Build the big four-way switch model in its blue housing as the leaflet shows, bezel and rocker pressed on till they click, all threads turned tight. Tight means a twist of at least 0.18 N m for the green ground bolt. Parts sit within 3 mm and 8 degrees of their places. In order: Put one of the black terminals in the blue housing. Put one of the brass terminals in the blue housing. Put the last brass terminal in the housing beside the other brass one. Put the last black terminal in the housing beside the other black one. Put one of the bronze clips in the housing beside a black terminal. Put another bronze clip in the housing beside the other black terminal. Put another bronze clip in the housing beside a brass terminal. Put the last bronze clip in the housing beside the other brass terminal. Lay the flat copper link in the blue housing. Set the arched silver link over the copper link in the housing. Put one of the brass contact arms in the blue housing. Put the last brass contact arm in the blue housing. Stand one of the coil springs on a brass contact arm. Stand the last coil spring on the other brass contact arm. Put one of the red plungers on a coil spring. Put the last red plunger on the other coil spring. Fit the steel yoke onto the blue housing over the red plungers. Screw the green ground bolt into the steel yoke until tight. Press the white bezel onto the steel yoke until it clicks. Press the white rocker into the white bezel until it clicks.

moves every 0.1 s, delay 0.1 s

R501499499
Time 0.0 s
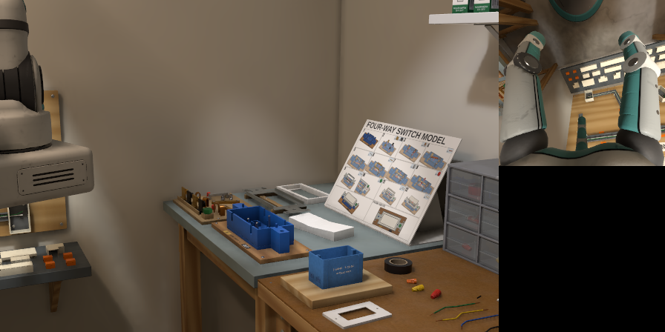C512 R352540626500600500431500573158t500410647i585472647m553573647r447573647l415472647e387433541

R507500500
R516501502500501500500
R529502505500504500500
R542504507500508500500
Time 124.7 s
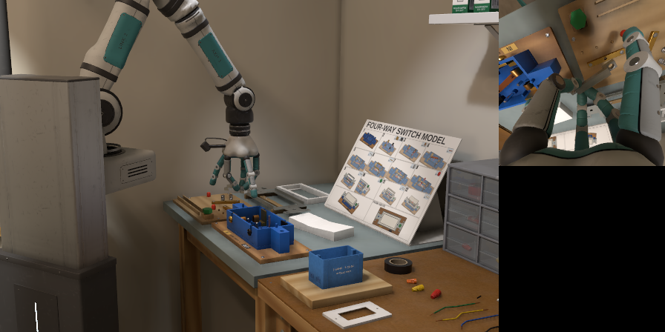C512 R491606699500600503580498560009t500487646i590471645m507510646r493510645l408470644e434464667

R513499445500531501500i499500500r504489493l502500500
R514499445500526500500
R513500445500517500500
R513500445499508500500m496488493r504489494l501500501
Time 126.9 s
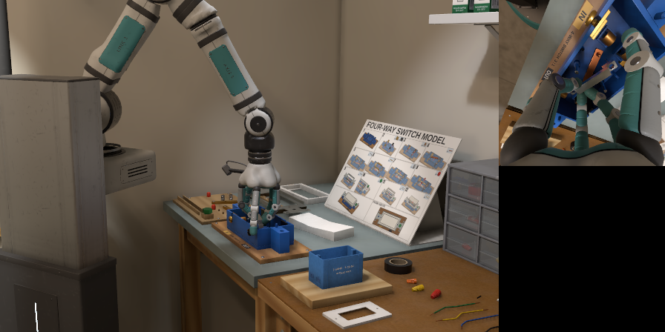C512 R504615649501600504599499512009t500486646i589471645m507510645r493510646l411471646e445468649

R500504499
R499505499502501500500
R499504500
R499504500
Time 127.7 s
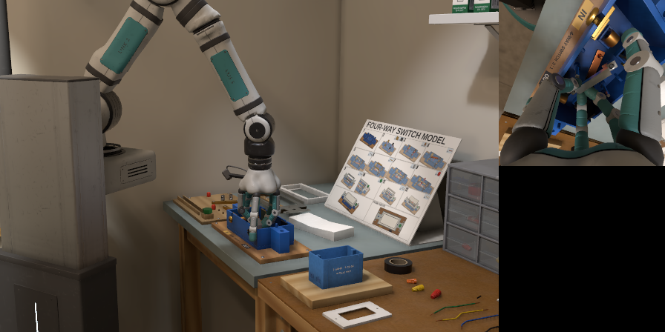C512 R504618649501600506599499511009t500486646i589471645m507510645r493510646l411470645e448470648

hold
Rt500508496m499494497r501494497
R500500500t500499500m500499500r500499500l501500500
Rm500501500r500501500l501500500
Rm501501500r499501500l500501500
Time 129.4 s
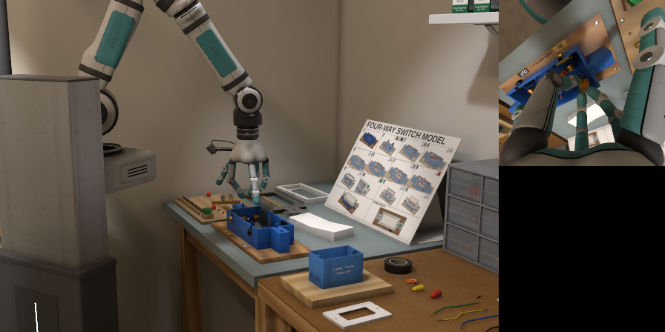C512 R495603675500600503586498552018t500482647i608465633m510514646r490514646l391464632e432462658

R482499552500473500500
R482500552500474501500l499500499
R483500552500474501500i502499498
R483500552501474501500
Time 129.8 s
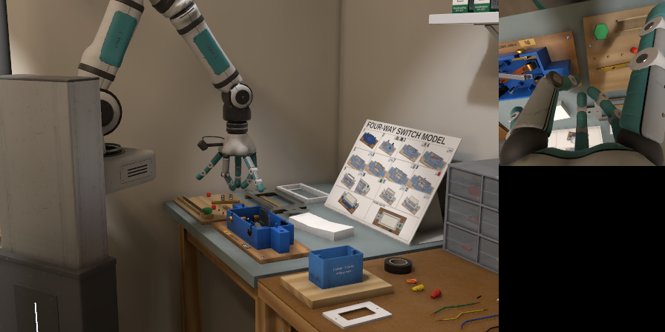C512 R487603698499600502559499581018t500482647i611464631m510514646r490514646l388463629e430463666

R482499552501474501500
R482500552501473501500i501500499
R483500552501473501500
R483503549500475501500
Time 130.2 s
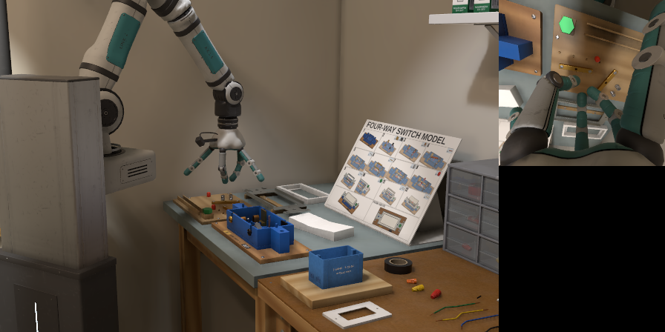C512 R480603721497600500522500598018t500482647i613463629m510514646r490514646l387463629e430465675

R487514538501480501500
R492526524501486501500
R497528510501493500500
R499523501501497500500
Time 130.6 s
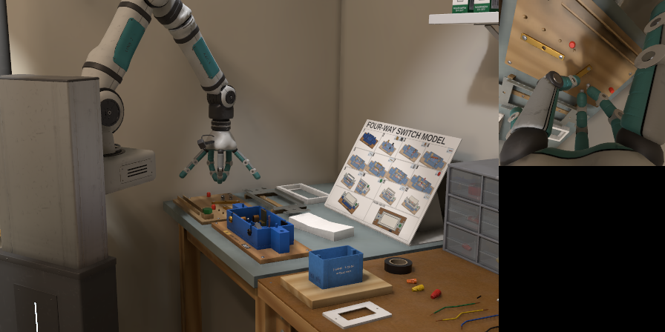C512 R474609738496600499492501600018t500482647i613464629m510514646r490514646l387463629e432471687

R500513498
hold
hold
hold
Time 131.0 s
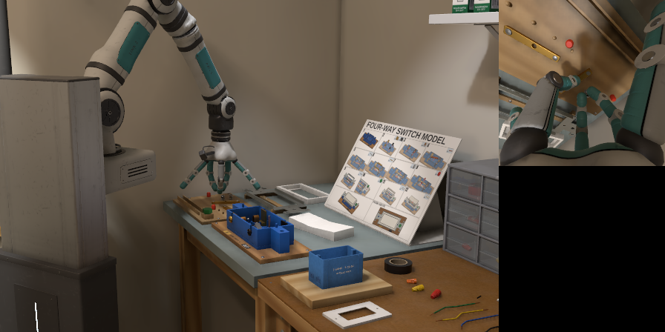C512 R474616738496600499489500599018t500482647i613463629m510514646r490514646l387463629e435474690

hold
hold
R500500498
hold
R500499498
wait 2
R500507499t500498500m502502501r499502501
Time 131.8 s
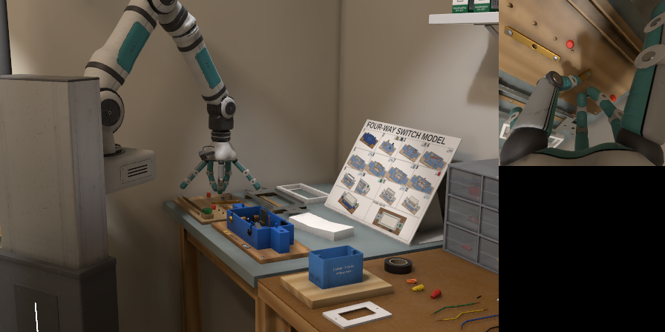C512 R474616738496600500489500599018t500482647i613463629m510514646r490514646l387463629e435474690

R500514499t500496500m503504501r497504501
R500516499500501500500m503504500
R500514499
R500512499r499501500
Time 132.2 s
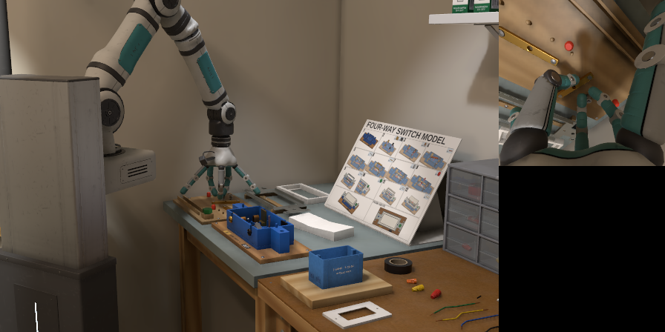C512 R474621738496600499489500599025t500479647i613463629m512517647r488517647l387463629e437476692

R500510499
hold
R499501499
hold
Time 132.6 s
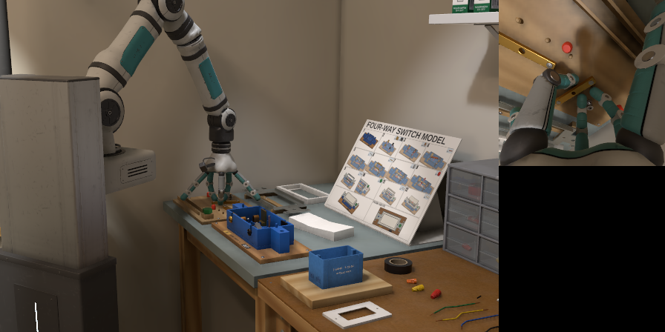C512 R474625738496600500490500599027t500478647i613463629m513518646r488517646l387463629e439478694

Rr499501500
Rt500502500m499499500r501500500
R500500498t500505500m497496500r503497500
R500498499
Rt500505500m497496500
Rt500505500m497496500r502496500
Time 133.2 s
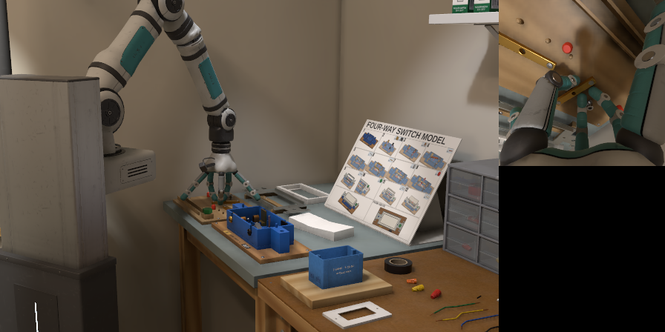C512 R474625738496600500490500599019t500483647i613463629m511515647r490515646l387463629e439478694

Rt500505500m497496500r502496500
Rt500505500m497496500r502496500
Rm497496500r502498500
Rt500506497i499500501m497495497r503496497l501500501
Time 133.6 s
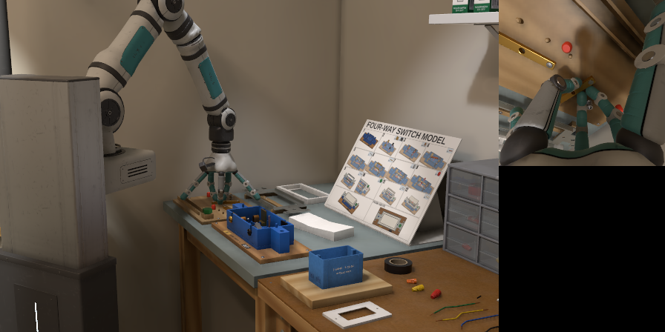C512 R474625738496600500490500599012t500487647i613463629m509512647r491512647l387463629e439478694

Rt500515489i496501504m492488490r508488491l504501504
Rt500524482i494502505m487482484r513482485l506502505
Rt500524482i494502506m488482485r511483486l506502505
Rt500517488i494502505m489486489r510486489l506502505
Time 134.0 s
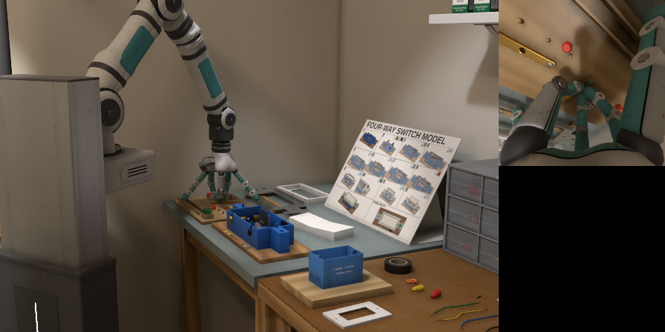C512 R474624738496600500490500599002t500493643i609465633m506508644r494509644l391465633e439478694

Rt500518487i494502505m489485488r510485488l506502505
R500499498t500518486i494502505m489485487r511485488l506502505
R500491498t500519485i494502504m488484486r511484487l506502504
R500480498i496501502l506502504
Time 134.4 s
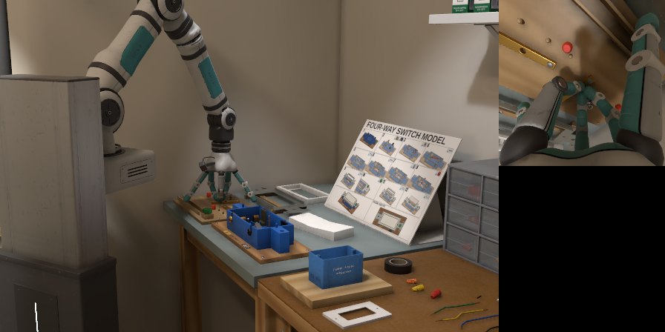C512 R474624738496600499490500599002t500493643i602467638m506508645r494509644l398467638e439478694

R501467493l506502504
R503460484i496501502l506502504
R508469469i493502504
R512483456500501500500
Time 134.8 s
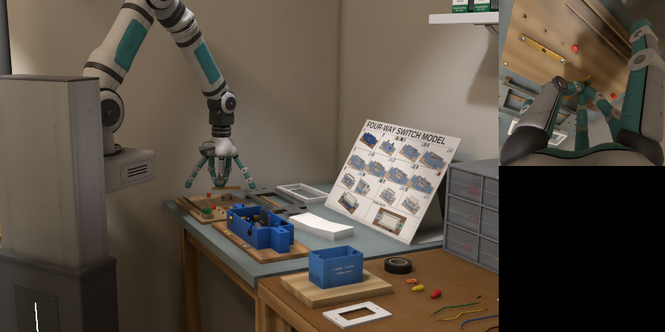C512 R475610734497600500490500599002t500493643i597468641m506508645r494509644l405469643e434471686

R513493449500508500500i494502503l501500500
R513496448500516499500
R513498448499523499500
R513498448499528500500i498501501l502501501
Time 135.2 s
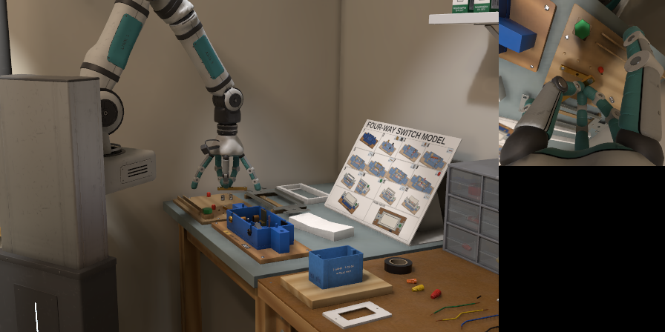C512 R481607712497600501506499600002t500493644i591470644m506508645r494509644l407469644e432466674

R513498448499531500500
R513497448499532500500
R512497448499531500500
R512498448500531499500
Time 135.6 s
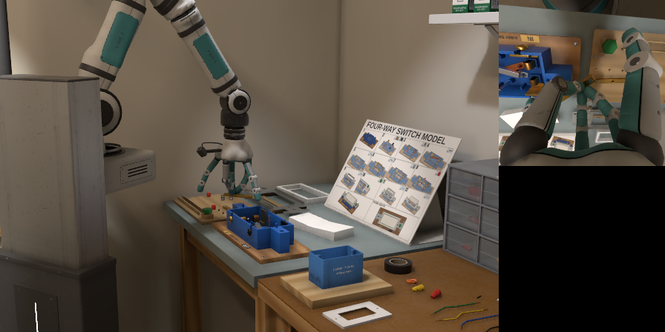C512 R487607687497600502555500584002t500493644i589471645m506508645r494509644l409470644e432463663

R513498448500531499500
R513498448499531500500
R513498449499528501500
R512499453499524500500
